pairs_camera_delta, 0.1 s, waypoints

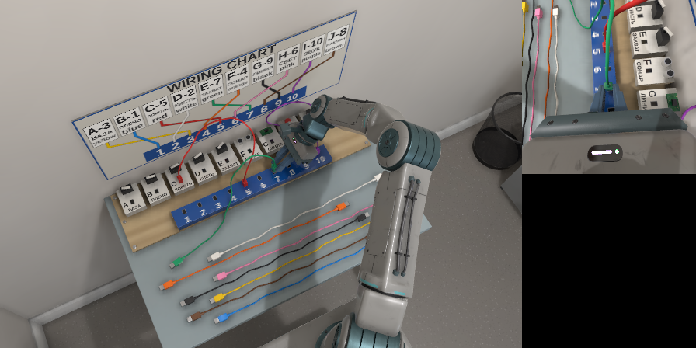R 48 -27 1443, -54 58 61, -44 -81 39, 14. Base. Camera 1358, 1 -43 -90

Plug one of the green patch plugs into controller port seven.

position x=+0 y=+4 z=+9 grip=-14 | base forward=+0 left=+0 turn_left=+0.0
